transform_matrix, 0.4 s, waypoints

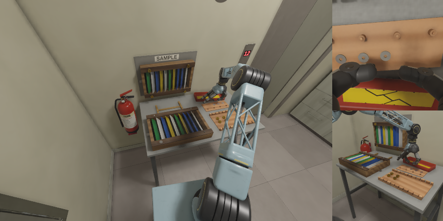R 832 -402 58, 0 0 -100, 2 100 0, 31, tips 0 -28 158, 30 124 157, 0 26 160, -30 122 159. Base. Camera 21 191 796, 71 -10 -70, -15 -99 0
matrix: -1.000 0.024 -0.002 0.832 0.024 1.000 0.002 -0.402 0.002 0.002 -1.000 0.058; gripper: 0.031; thumb: 0.000 -0.028 0.158; index: 0.030 0.124 0.157; middle: 0.000 0.026 0.160; ring: -0.030 0.122 0.159
base: 0.000 0.000 0.000

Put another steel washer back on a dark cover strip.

matrix: -1.000 0.024 0.005 0.834 0.024 1.000 0.002 -0.405 -0.005 0.002 -1.000 0.003; ring: -0.030 0.125 0.157
